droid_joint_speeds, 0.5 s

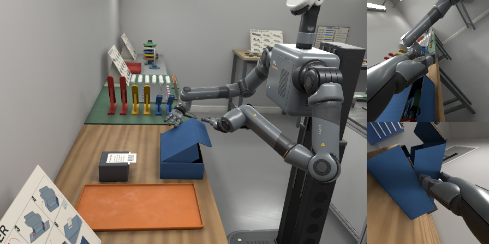R joints 5 45 -12 94 116 -51 -105, 555 -210 61, 53 43 -73, 4 84 54, 47, tips 69 88 86, 34 147 91, 6 156 97, -22 147 93. L joints -1 34 -38 136 52 -59 -28, 359 -23 118, 7 -32 -94, -17 93 -33, 47, tips 72 -87 86, 34 -146 93, 6 -156 98, -22 -147 93. Torso joints 704. Base. Camera 665 1212 693, -12 -92 -37, -99 10 5

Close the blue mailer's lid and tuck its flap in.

[0.00, 0.00, 0.00, 0.00, 0.00, 0.00, 0.00, 0.48, 0.003, 0.000, 0.000, 0.002, -0.002, 0.003, 0.000, 0.000, 0.000, 0.000, 0.000, 0.000, 0.00, 0.00, 0.00, -0.01, 0.01, 0.00, -0.01, 0.51, 0.000, 0.000, 0.000, 0.000, 0.000, 0.000, 0.000, 0.000, 0.000, 0.000, 0.000, 0.000, 0.000, 0.000, 0.000, 0.000]
